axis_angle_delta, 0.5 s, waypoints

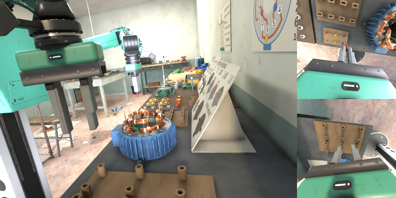R 569 -342 1033, 1 0 -100, -96 -26 -1, 32. L 499 196 984, -1 1 -100, -1 -100 -1, 7. Base. Camera 749 -571 1122, -25 94 -23, 97 22 -13

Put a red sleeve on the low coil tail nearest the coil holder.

right position: 0.0 0.0 0.0
left position: 7.6 -18.5 4.5; rotation: 0.52 0.86 -0.02 0.5; gripper: 0.0
base: 0.0 0.0 0.0
